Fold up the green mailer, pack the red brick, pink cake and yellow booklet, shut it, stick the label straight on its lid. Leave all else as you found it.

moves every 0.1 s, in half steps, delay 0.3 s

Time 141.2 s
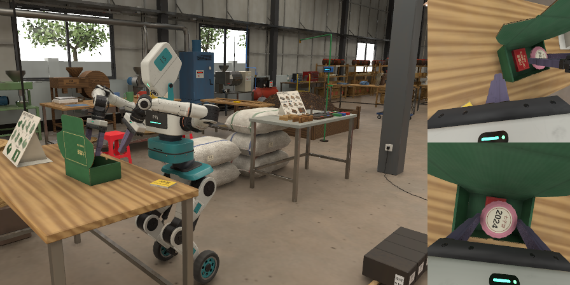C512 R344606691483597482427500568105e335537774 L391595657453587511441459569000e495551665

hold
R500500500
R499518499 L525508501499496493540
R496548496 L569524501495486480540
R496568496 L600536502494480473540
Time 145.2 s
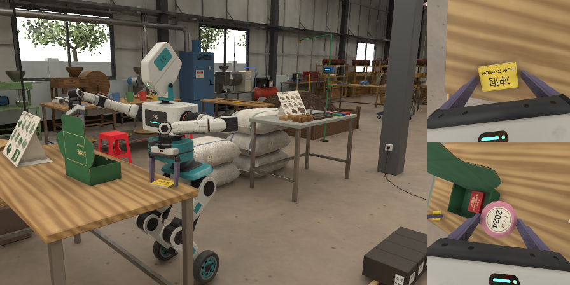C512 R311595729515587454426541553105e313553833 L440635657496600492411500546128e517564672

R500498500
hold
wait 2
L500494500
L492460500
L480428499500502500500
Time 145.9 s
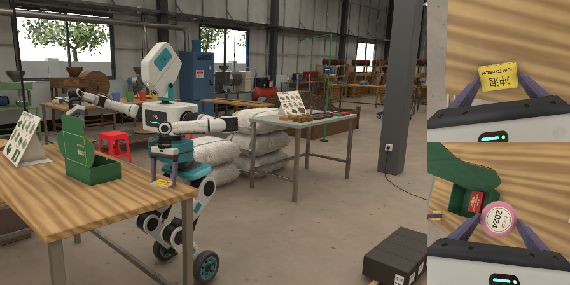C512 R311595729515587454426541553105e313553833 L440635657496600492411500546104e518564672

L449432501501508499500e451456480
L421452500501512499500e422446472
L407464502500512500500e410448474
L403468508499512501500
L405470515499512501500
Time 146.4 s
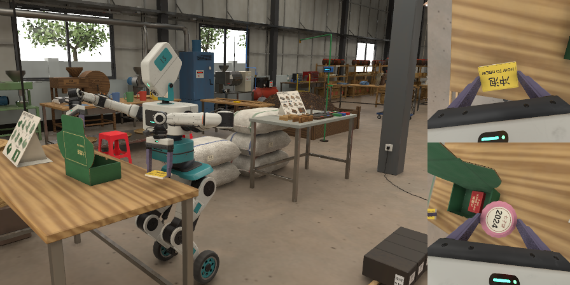C512 R311595729515587454426541553105e313553833 L435623657496600493412500548104e512559670

L406472522500510503500
L407476529500508503500
L407480535500508503500e409472505
L407482538500506500500
L408482539500506500500
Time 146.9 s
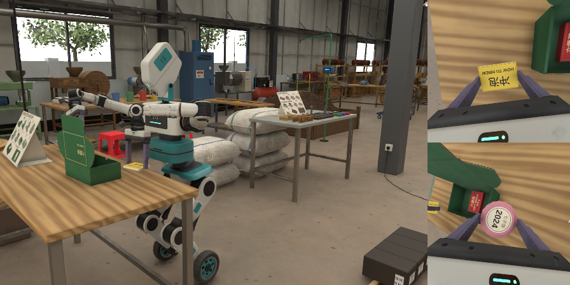C512 R311595729515587454426541553105e313553833 L406613661495600493419500558104e487547664

L408482542500506503500
L409482543500506503500
L409482543499506501500e411488534
L408484545499506501500e412490541
L408486542500506503500e415498544
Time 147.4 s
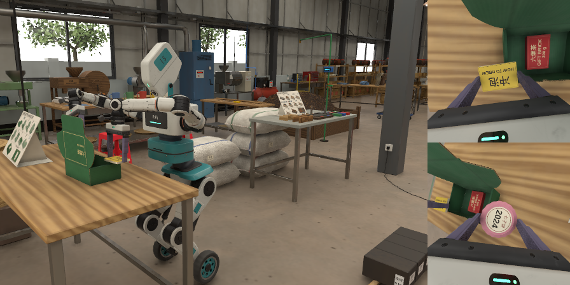C512 R311595729515587454426541553105e313553833 L380608672495600494422500563104e460542667

L409492541500506503500e415504549
L411510536499504501500
L420524531499502501500
L450520517
hold
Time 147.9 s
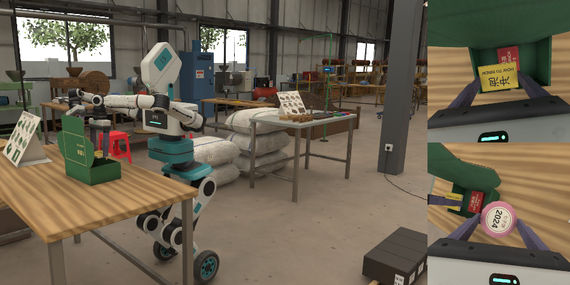C512 R311595729515587454426541553105e313553833 L357605683495600494426500567104e435541679

hold
hold
hold
hold
L542484480
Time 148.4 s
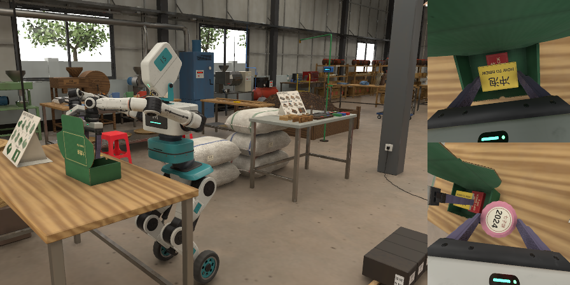C512 R311595729515587454426541553105e313553833 L346609687494600494426500568104e424544686

R506500495501500501500 L581470460
R531506466508504509500 L595470450
R555512438515506516500e504454425 L593480444
R566516425518506519500 L590488438
R568514423516508520500 L590494435e588498465
R568514426518508519500 L589494434e587500471
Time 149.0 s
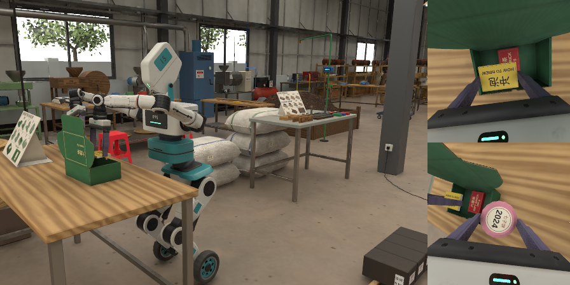C512 R314596726512589456426538555105e313552829 L359604680493600493426500568104e439541677

R566512425518506519500 L587494432e584504476
R566514425516506520500 L587496432
R564518424515506519500 L580498439
R554532426508504512500 L551498464
R539552431504502504500 L516498488
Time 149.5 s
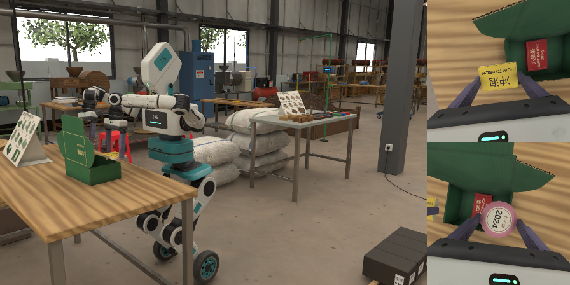C512 R332600706492596473425512565105e321538797 L384602662493600494426499568104e463540667

R516576452e522532450
R501592477
R496582490
R496560496497498500523
R497532500
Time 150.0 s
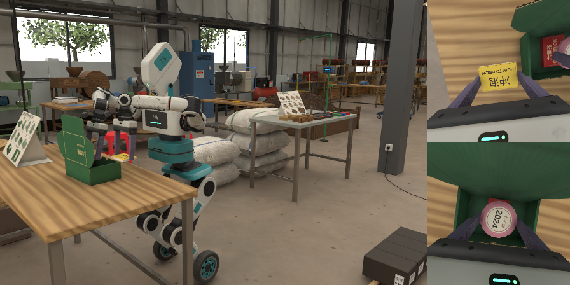C512 R345612687482597482427499568105e335540771 L395602654494600494426500568104e473543665

hold
hold
hold
hold
hold
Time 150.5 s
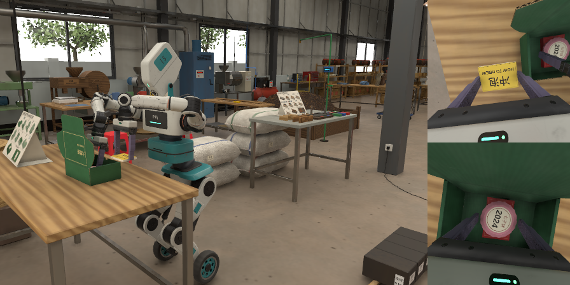C512 R344626686482596481426500568126e333547769 L395601654494600494426500568104e473543665

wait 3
R503456503
R504414507
R499408517499500499500
R489424526499500496500 L494500505
R470448544495498491500e465478565 L464502526
R453468561488494487460e444492596 L430502551
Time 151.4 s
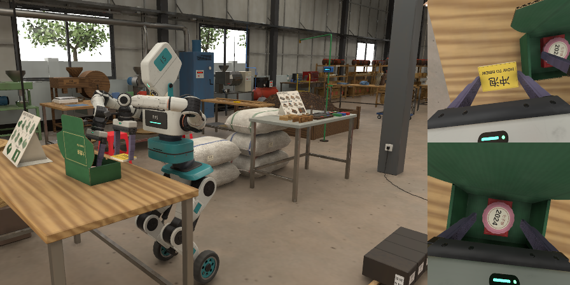C512 R345617687482596480426500568128e334542771 L395601654494600494426500568104e473543665

R442478570485494484460 L414502563
R442482573486494483460 L414504563
R444482572488494484500 L416506562e420490528
R441484571489496485460 L416504562e420492534
R442482573486496485460 L416504562e419498540
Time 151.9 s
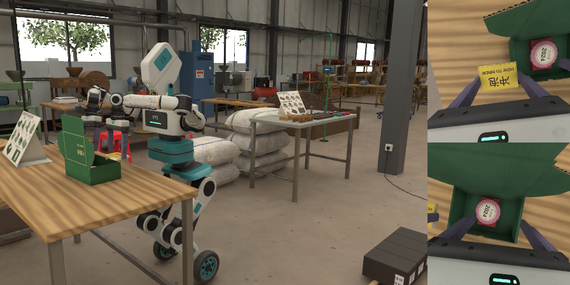C512 R335603700492596471425513565128e323539792 L382602663495600494426501568104e461541668

R442482573486494485460 L414508561
R439482573488494484460 L416516554
R445482567489494485460 L419532542
R467490541495496491463 L440558523
R490496512 L466578507
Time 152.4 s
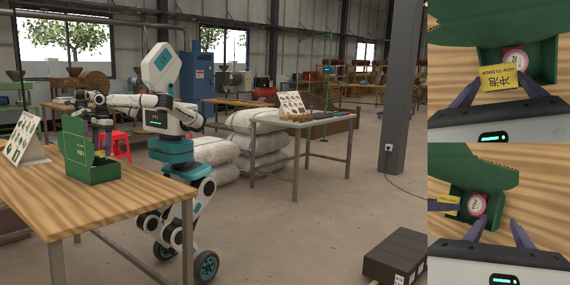C512 R319598720508591459425532557056e314548822 L359604680495600494426500567104e437540678

R500500497500500500500 L485572495
L493554496501500501524
L499528499
hold
hold
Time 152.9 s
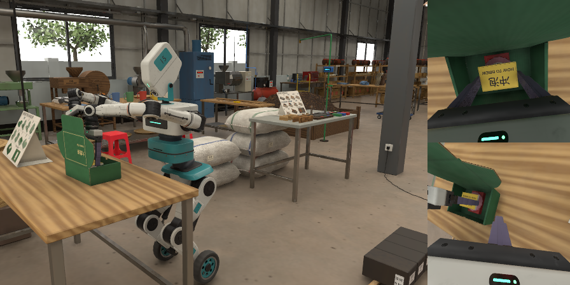C512 R311595729515587454426541553000e313554833 L345619686494600494426500567104e424550684

hold
hold
L500500500
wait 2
L503458503
R502494496497500503500 L507418504
R511466468478494515500 L517410498500502503500e523450501
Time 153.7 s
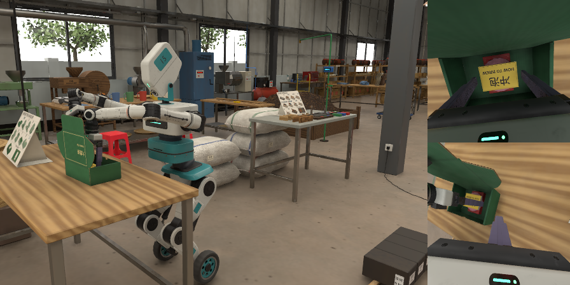C512 R311595729515587454426541553000e313554833 L345623686494600494426499567128e423552684

R522436436457488527500 L530428486503502506460
R528420422446484533500e505500523 L548452469505502512460
R528418422445484535500e504504519 L564474457506502519460
R530416423444484533500e501508510 L573484449508504520500
R531416425444484533500e499508501 L575484449511504520500
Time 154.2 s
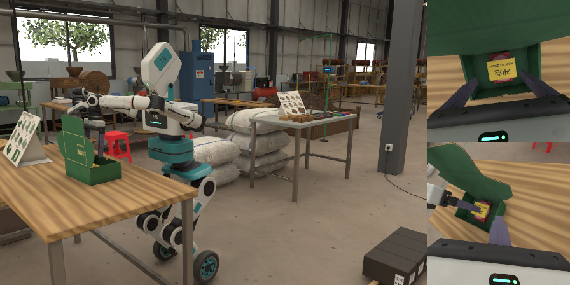C512 R314586720507577436417540539000e314554835 L350604684490599495427496568128e429542683

R531416428444484533500e497504491 L575486449511504520460
R531414428444484533500e494508481 L577486448509504519460
R531416428444484533500 L577486448509504519460
R529422429448484532500 L574486447508504520460
R520438424462488521500 L576486446508504520460
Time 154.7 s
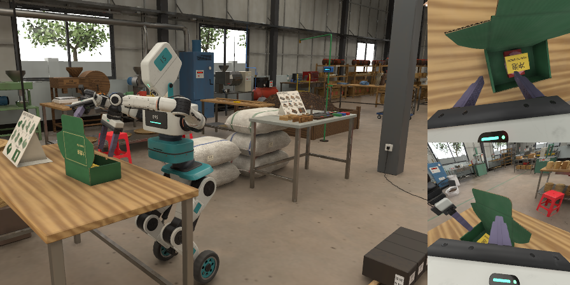C512 R323562699501535406403522508000e314554836 L370599670470595503432476570088e462543666

R504462419478494512500 L571484450508502517460
R491498426488498505500 L544492470507502510460
R485524443496500501500 L514500492503502503479
R486524470
L499498501
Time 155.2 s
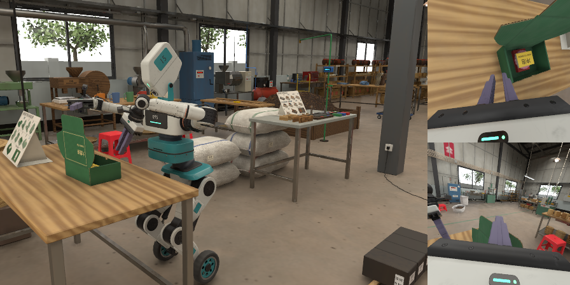C512 R328546678508502400400501492000e311557820 L390595656453588511441459569010e492554663

R500500500
hold
R497502497
R493508493
R489514491500502500500
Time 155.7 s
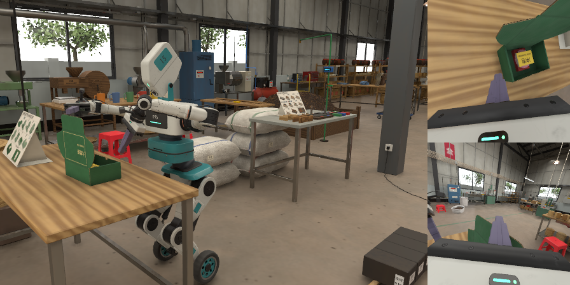C512 R327550672508501400400501492000e311561813 L391595656453587512441459570000e494555663

R492514494
R497508500
R508506512
R519508521
R527512529
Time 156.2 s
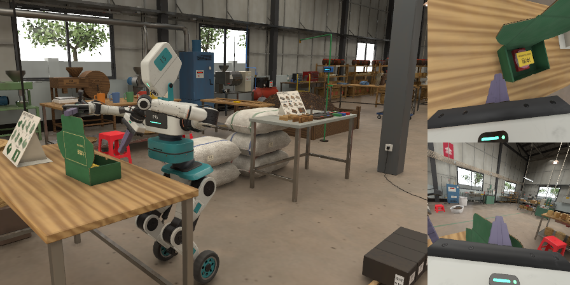C512 R325552671507501400400501493000e311563812 L391595656453587512441459570000e494555663

R533518535
R534528537
R533538535
R530550532
R525562526
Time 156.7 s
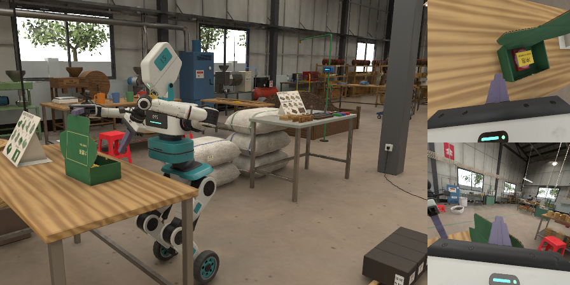C512 R331552677507500400400501493000e310569816 L391595656453587512441459570000e494555663

R519574520
R515572516
R516558515e507546513
R511552512e508548512
R505534506e507536507
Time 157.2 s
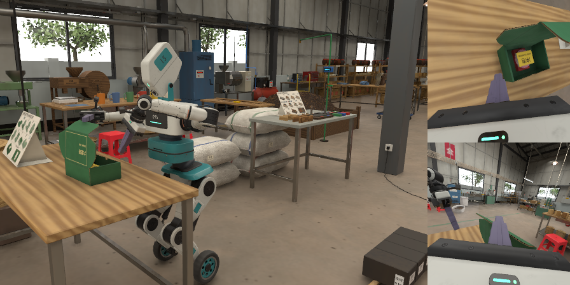C512 R340564687506500400400501494000e310579822 L391595656453587512441459570000e494555663

Re503514503
hold
hold
R486468485
R474430472
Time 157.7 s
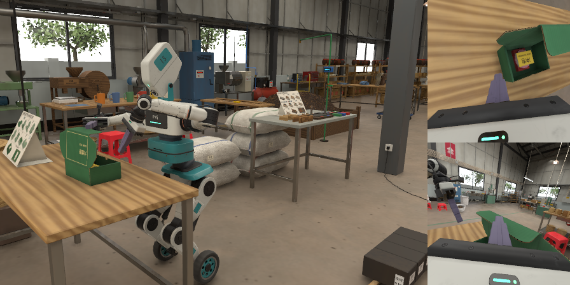C512 R342571689507500400400501493000e312589825 L391595656453587512441459570000e494555663

R466420466
R460432474504500499500
R450462505515502489500
R442490538528506480500
R436506557535508473500
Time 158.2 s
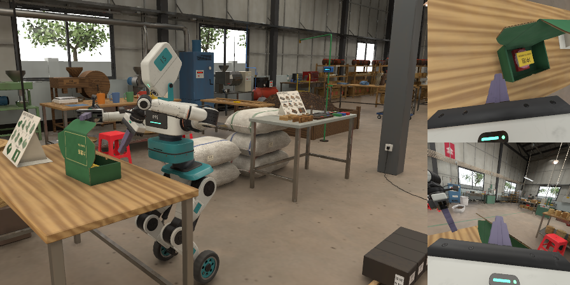C512 R336558683507501400400501493000e310579820 L391595656453587512441459570000e494555663

R435512566538506470500
R437518567539504469500
R438520569541504468500
R440528562542506469500
R443542550541506470500
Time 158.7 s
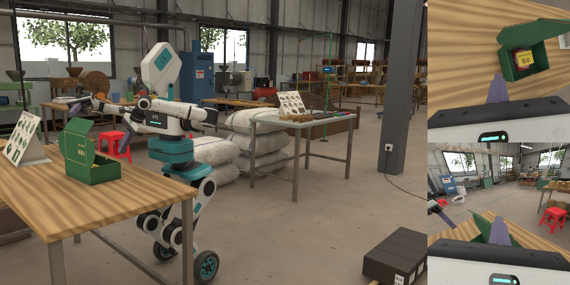C512 R319556696505528404403524502000e311563830 L391595656453587512441459570000e494555663

R445558535539508472500 L482494478501500504500e489492500
R447574522539508472500 L458484446504504513500
R450584514538508473500e496490455 L443478427505506517500
R450590508538508473500 L439476423506506519500
R462576494532508479500 L434478438504504516500
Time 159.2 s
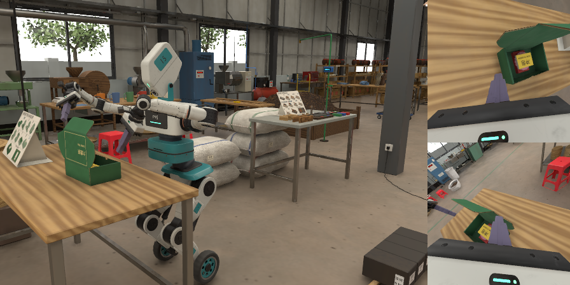C512 R303568710512559421414546521000e312560830 L388594653450586513443457570000e493554663

R480558472523506484500 L428484458501504513500
R491532470516504491500 L441490478500502508500
R496514484 L473496492
hold
R501498501499502501500
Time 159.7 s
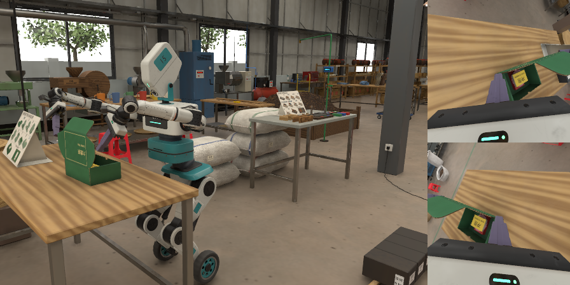C512 R293587707523576439426554540000e311559814 L370588637440578520453446570000e475555661

R500500500
hold
hold
R504500496 L496500504
R509500492 L491500508
R512500495 L494500511
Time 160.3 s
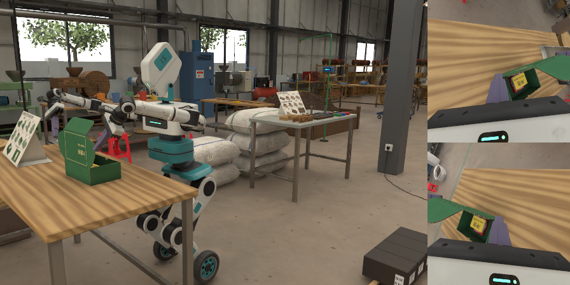C512 R293588706523577440427554542000e311559810 L368588636439577519453446570000e472555661

R511500503 L502500511
R512500510 L508500514
R517500512 L511500517
R521500513 L512500522501500501500
R524500514 L512502524
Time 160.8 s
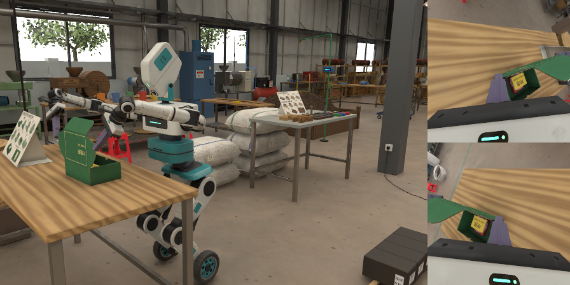C512 R295588706522577440427554542000e311559811 L368588638439577518453446570000e472555661

R526500511 L510500529
R528500510 L507500529
R521500505 L502500520
hold
L497498506501502501500
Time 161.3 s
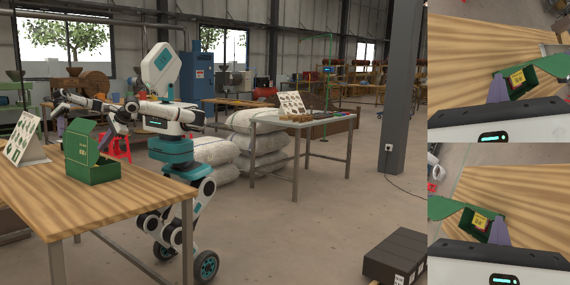C512 R300589710522577440427553542000e311560817 L372589643439577518453446570000e479556661

hold
hold
R521500502 L501500521e510494502
R537500507 L506500538
R547500503 L503500547
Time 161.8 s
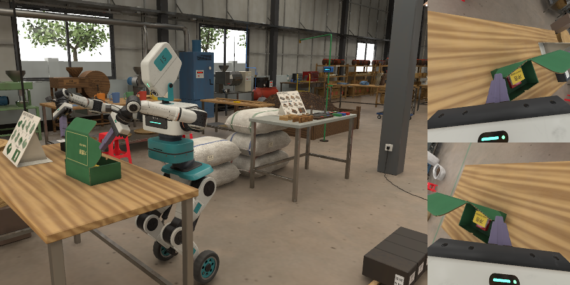C512 R302589711522577440427553542000e311560819 L372589645439577518453446570000e480556661

R545500496 L494500546
R544500489e501492501 L487500548
R544500483e502490496 L481500545
R542500477e501492486 L474500540
R531498477 L475498529
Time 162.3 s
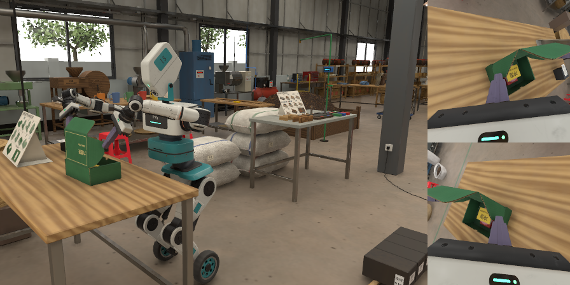C512 R312589712522577440427554542000e311560822 L373589655439577518453446570000e484555662

R489498500 L500498489
R447498525 L529498446
R431500534 L539500431
R435500525 L528500436
R454496483 L483496453
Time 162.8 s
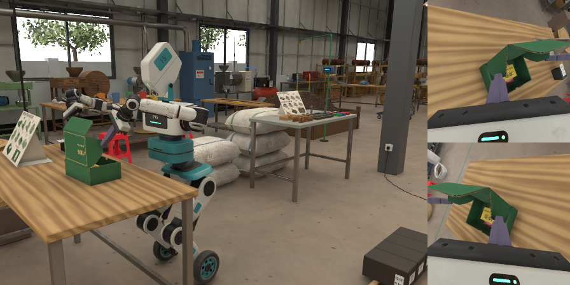C512 R315588710522577440427554542000e311558820 L370588659439577519454446570000e482554662

R474494442 L443494471e432484500
R498494442e504484439 L441494495
R517492462e505482470 L463490516
R527490485e502490496 L485490528
R531498498 L495496530
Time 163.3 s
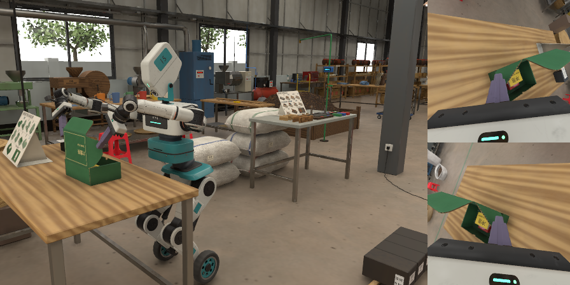C512 R303587706523577441427554541000e311559815 L367587646439577520454446570000e477555661

R531500501 L499500528
R530500500 L500500530
R527500497 L495500527
R526500492 L491500525
R523500492 L491500525
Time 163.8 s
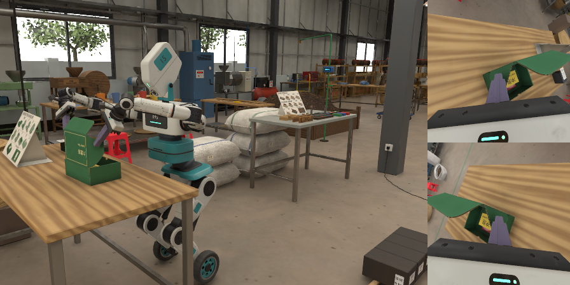C512 R310586703522577440427554542000e311557813 L364586653439577519454446570000e475553662

R521502494 L492502521
L495502513
R506500497
L498500504
hold
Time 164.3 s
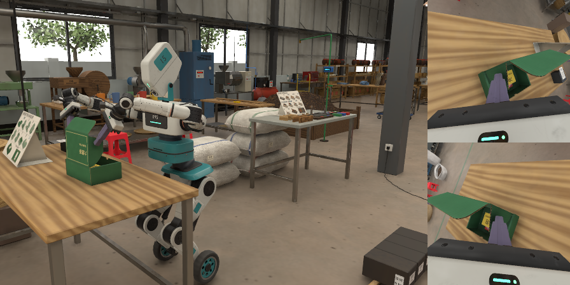C512 R316587702522577440427554542000e311557813 L362586659439577518454446570000e475552662

R504500502 L500500506
R515504510 L509504516501502499500
R525510521503500497500 L519510526503502497500
R532518528507500493500 L529518534506500495500
R536524532507498490500 L531524537509500492500
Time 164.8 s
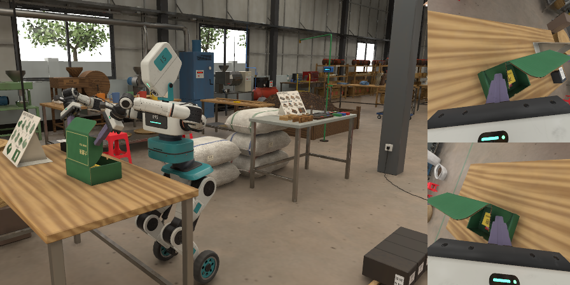C512 R317587702522577440427554542000e311557813 L362587659439577518453446570000e475552662

R537534537509498489500 L534534539512502489500
R537542537513498488500 L534542539513502488500
R534550534513498488500 L533550535512502489500
R530556529510498490500e499512520 L529556531510502490500
R526560525 L525562526507500493500e518516499
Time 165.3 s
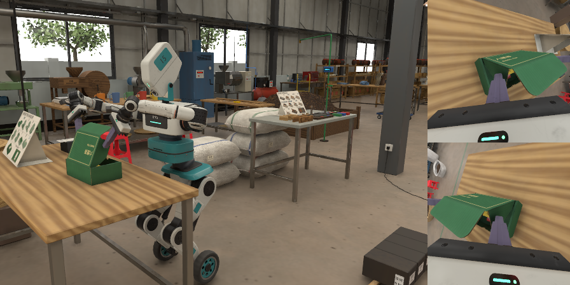C512 R324592710526579444430555545000e311559820 L369591668443579523450445567000e481554662

R519558518503500497500 L518558522e518514499
R511538509 L509536513
R501512504 L506512503
R488500511 L513500488
R478494520 L521496478
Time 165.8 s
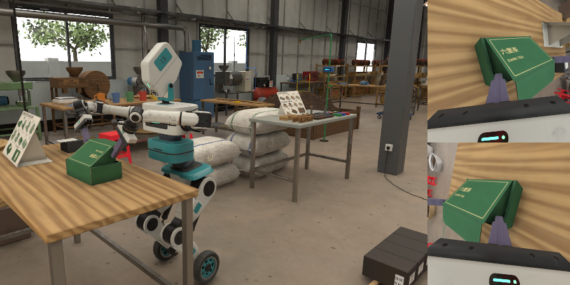C512 R332607717532580450434557549000e311563825 L377607676448581528447443563000e486558661

R482496516 L516496482
hold
hold
hold
L478468482502500496500
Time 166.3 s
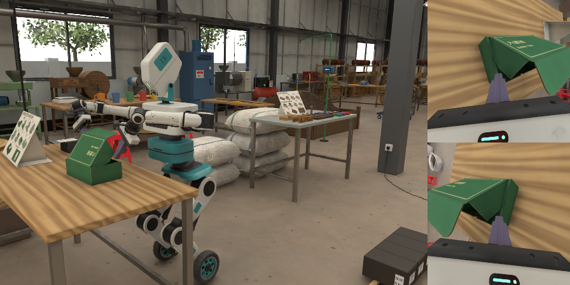C512 R329606721532580450434557549000e311564828 L380606673448581529447443563000e489559662

R503496506503500500500 L455438466503500494500
R517482539513500499500 L445426461503500492500
R538468574524500499500 L446428463503498492500e415458511
R550462577530500500500 L446434474503498494500
R556466560533500500500 L444446489502498496500
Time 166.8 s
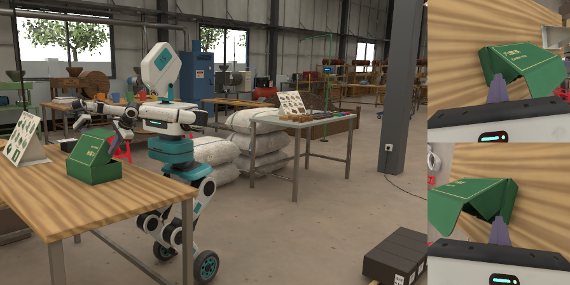C512 R329606721532581451434556549000e311564828 L375600669450581530446444562000e482557661

R568474524530500497500 L436470522500498497500
R581480490526498495500e503458429 L430490551
R587484468523498495500e509452410 L433502565
R591486457521498497500 L441508569500500500500
R588488451521498497500 L471524565
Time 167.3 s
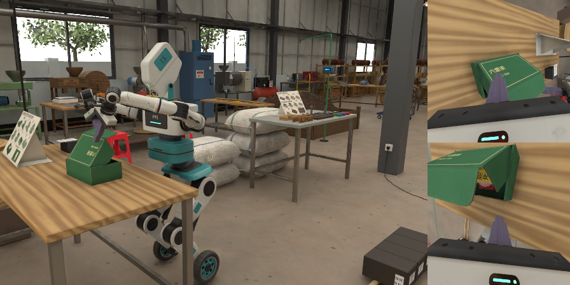C512 R343598736532591473434542562000e312556827 L359584665455583532442445560000e459548665

R581490444519500496500 L502540558
R569494427509500497500 L522546545
R554500420e536488415 L526544536e536508486
R527502447e524492450 L516528520
R508502482
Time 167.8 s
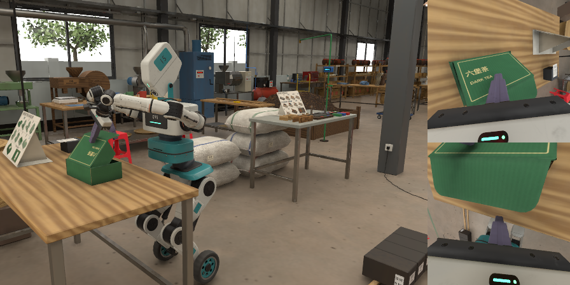C512 R369594722536593494434530569000e317546798 L349590684455584531441446560000e452547668

hold
hold
hold
hold
R492502494500498500500
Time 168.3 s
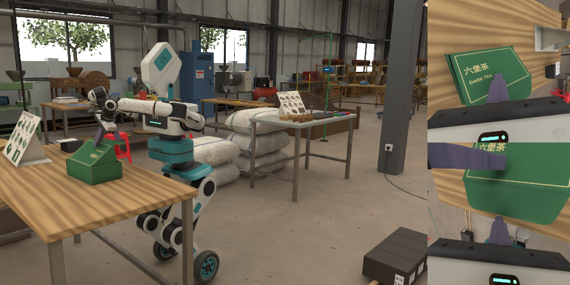C512 R374594713536593493435530569000e323544786 L352595688455583532442446560000e457549666

R486506488
R489514491 L500502500
R492524491
R489532488496500504500
R486534485493500507500
R485534484490502510500
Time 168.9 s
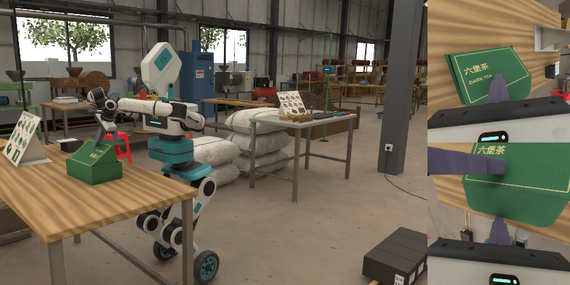C512 R373596712536593494434530569000e323546785 L352595688455583532442445560000e457549666

R482534481490502510500
R481530479490500510500
R478528477490500510500
R477524475488500508500
R475522474488500508500e499502501
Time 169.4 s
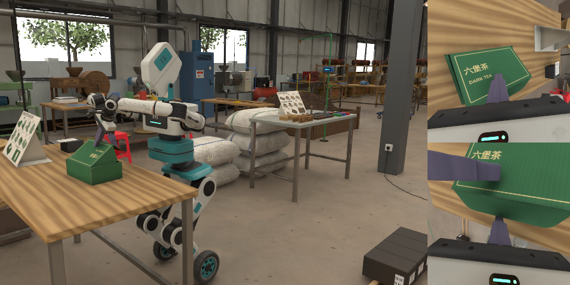C512 R370605709531594489432530567000e321549786 L352595688455583532442445560000e457549666

R473518471491502508500e501498499
R474512472494502505500
R484506482
hold
hold
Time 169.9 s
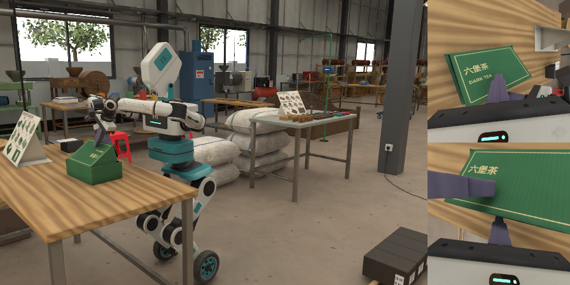C512 R364611703524595480430531564000e321550786 L352595688455583532442445560000e457549666

R499500499499500501500
L501502501
R497498500 L504508504
R496496501 L507512507500498500500
R497496503 L508518509
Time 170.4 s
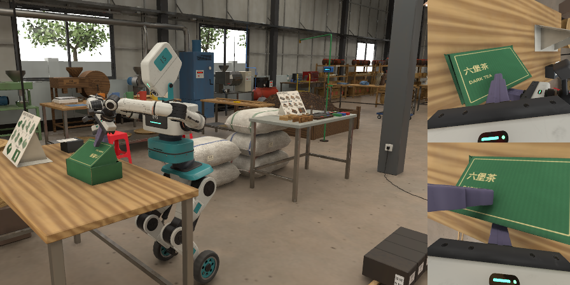C512 R362612701523595479430531564000e321551785 L352595688455583532442445560000e457549666

R500498503 L508518509
R501500501 L508522509
R500496508 L508522509
R496482539499502499500 L507522507
R487466572494502497500 L505522506
